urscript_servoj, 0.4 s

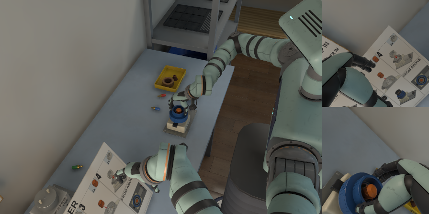R joints 57 52 -69 124 64 -108 128, 434 -144 99, 0 1 -100, 98 -19 0, 49, tips 15 8 105, 21 69 106, 5 69 105. L joints -6 110 21 132 102 -70 74, 383 327 308, 0 0 -100, -100 0 0, 81, tips 13 10 103, 18 -89 104, 3 -90 105. Torso joints 315. Base. Camera 168 637 990, 28 -63 -73, -93 -37 -4
servoj([0.9885, 0.9010, -1.2044, 2.1560, 1.1221, -1.8846, 2.2402]) # right
rq_move(101) # right
set_thumb([0.015, 0.008, 0.105]) # right
set_index([0.021, 0.069, 0.106]) # right
set_middle([0.005, 0.069, 0.105]) # right
servoj([-0.1076, 1.9247, 0.3699, 2.3116, 1.7840, -1.2297, 1.2908]) # left
rq_move(0) # left
set_thumb([0.013, 0.010, 0.103]) # left
set_index([0.018, -0.089, 0.104]) # left
set_middle([0.003, -0.090, 0.105]) # left
set_torso([0.315])
set_base([0.000, 0.000, 0.0000])

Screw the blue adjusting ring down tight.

servoj([1.0131, 0.8126, -1.2112, 2.1160, 1.3031, -2.1932, 2.6242]) # right
rq_move(148) # right
set_thumb([0.015, 0.030, 0.102]) # right
set_index([0.019, 0.054, 0.103]) # right
set_middle([0.004, 0.054, 0.102]) # right
servoj([-0.1049, 1.9170, 0.3735, 2.3166, 1.7851, -1.2405, 1.2958]) # left
set_base([0.000, 0.000, 0.0001])
